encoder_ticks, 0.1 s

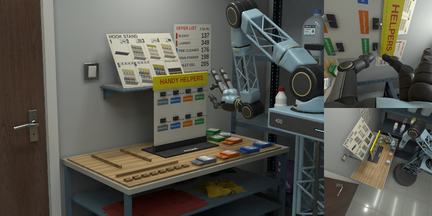R joints 88 53 -16 128 -13 -103 13, -14 -726 307, 13 -98 18, -3 18 98, 21, tips 0 -23 175, 30 121 160, 0 21 178, -30 122 159. Torso joints 618. Base. Camera 1481 1243 658, -51 -84 -17, -86 52 0
3053,2650,1862,3500,1898,877,2197,21,0,-23,175,30,121,160,0,21,178,-30,122,159,618,0,0,2048

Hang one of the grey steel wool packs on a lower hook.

3054,2652,1861,3502,1897,872,2197,22,0,-23,176,30,124,158,0,21,178,-30,124,158,619,0,0,2048
